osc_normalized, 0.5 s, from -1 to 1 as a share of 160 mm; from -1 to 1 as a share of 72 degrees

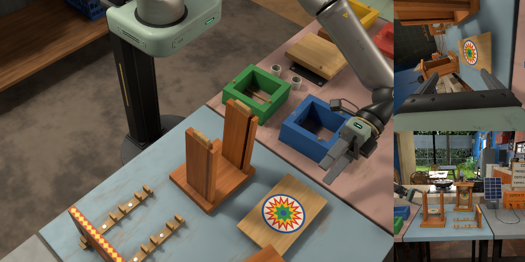R 721 -168 115, -7 -90 -42, 10 42 -90, 103. Camera 816 -710 831, -42 47 -78, 75 67 0

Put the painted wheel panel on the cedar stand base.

[0.024, 0.018, -0.023, -0.009, 0.047, 0.045, -0.87]
